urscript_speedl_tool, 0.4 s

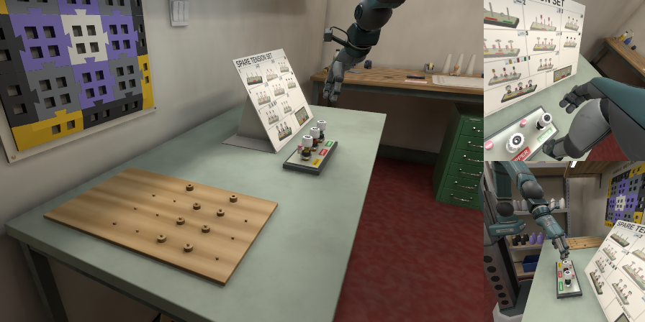R 254 199 868, -18 98 -8, 9 10 99, 60, tips 15 10 124, 24 85 125, 6 84 125. Base. Camera 375, 0 42 91, 100 0 0

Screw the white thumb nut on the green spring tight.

speedl(in_tool([-0.004, -0.032, -0.021, -0.13, -0.36, -0.53]), a=5)
rq_move(96)
set_thumb([0.000, 0.000, 0.000])
set_index([0.000, 0.000, 0.000])
set_middle([0.000, 0.000, 0.000])
set_base([0.000, 0.000, 0.000])
